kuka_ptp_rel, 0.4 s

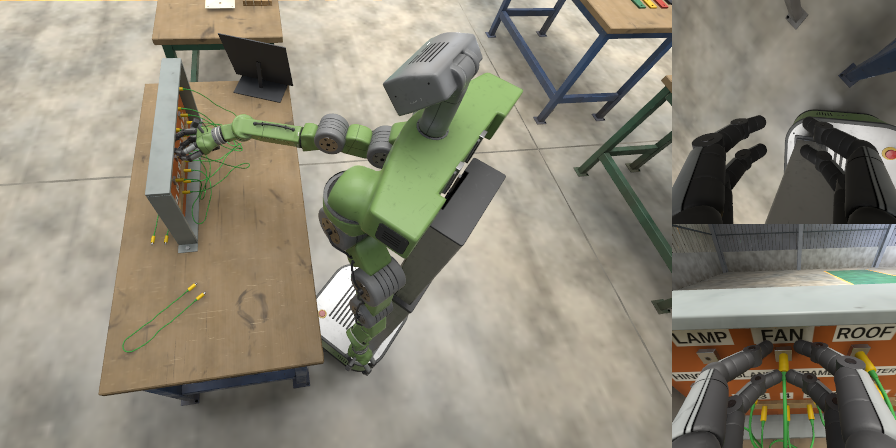R joints -23 39 40 5 64 -29 36, 777 195 1114, 67 67 -33, 70 -71 0, 22, tips 18 -19 147, 18 19 147, -18 9 143, -18 -10 143. L joints -17 -52 34 22 1 -24 -153, -148 274 571, -27 11 -96, 96 1 -27, 40, tips 18 28 147, 18 -28 147, -18 -28 147, -18 28 147. Torso joints 806. Base. Camera -100 591 2112, 24 -44 -87, -80 -59 8

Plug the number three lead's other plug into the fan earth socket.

R: PTP_REL {A1 0.57, A2 -6.87, A3 9.06, A4 -0.92, A5 -1.11, A6 -1.30, A7 1.90}
L: PTP_REL {A1 0.40, A2 -0.05, A3 -0.09, A4 0.09, A5 -0.63, A6 0.13, A7 0.17}
L: GRIP(40.3)
SET_base({forward 0.4, left 0.3, turn_left 0.10})
